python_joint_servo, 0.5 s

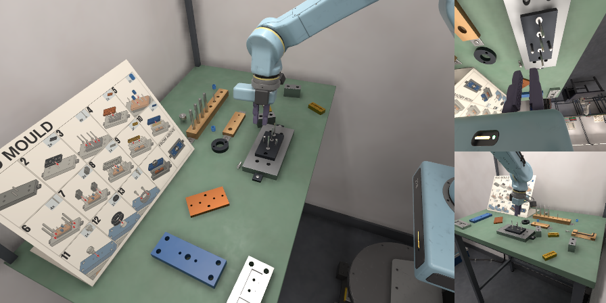R joints 15 38 22 89 -18 66 -111, 610 37 110, -3 23 -97, -100 -9 1, 13. Torso joints 516. Camera 440 576 570, 33 -62 -71, -91 -41 -6
arm.servo_j([0.254, 0.658, 0.376, 1.557, -0.309, 1.153, -1.930])
arm.gripper.move(0.013)
torso.move(0.516)

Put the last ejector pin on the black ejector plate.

arm.servo_j([0.138, 0.806, 0.112, 1.182, -0.291, 1.251, -1.337])
